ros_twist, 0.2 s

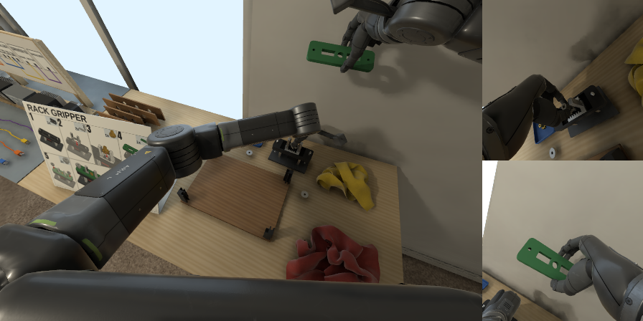R 520 -226 402, 36 0 -93, 91 -22 36, 48, tips 15 14 125, 24 77 125, 6 77 126, -10 43 56, -22 42 51. L 506 -176 106, 5 10 -99, -91 42 0, 2, tips 14 -35 124, 16 -59 125, 6 -45 63, -10 -42 56, -22 -41 51. Base. Head 2 55. Camera 70 0 622, 56 2 -83, 4 -100 0

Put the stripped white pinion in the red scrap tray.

right_twist: {linear: {x: 0.000, y: 0.000, z: 0.000}, angular: {x: 0.00, y: 0.00, z: 0.00}}
right_gripper: {position: 0.034}
right_thumb: {thumb_x: 0.000, thumb_y: 0.000, thumb_z: 0.000}
right_index: {index_x: 0.000, index_y: 0.000, index_z: 0.000}
right_middle: {middle_x: 0.000, middle_y: 0.000, middle_z: 0.000}
right_ring: {ring_x: 0.000, ring_y: 0.000, ring_z: 0.000}
right_little: {little_x: 0.000, little_y: 0.000, little_z: 0.000}
left_twist: {linear: {x: -0.002, y: -0.002, z: 0.079}, angular: {x: 0.00, y: 0.00, z: 0.00}}
left_gripper: {position: 0.000}
left_thumb: {thumb_x: 0.000, thumb_y: 0.000, thumb_z: 0.000}
left_index: {index_x: 0.000, index_y: 0.000, index_z: 0.000}
left_middle: {middle_x: 0.000, middle_y: 0.000, middle_z: 0.000}
left_ring: {ring_x: -0.001, ring_y: -0.006, ring_z: -0.003}
left_little: {little_x: -0.002, little_y: -0.005, little_z: -0.004}
cmd_vel: {linear: {x: 0.000, y: 0.000}, angular: {z: 0.00}}
head: {pan: 0.00, tilt: 0.00}
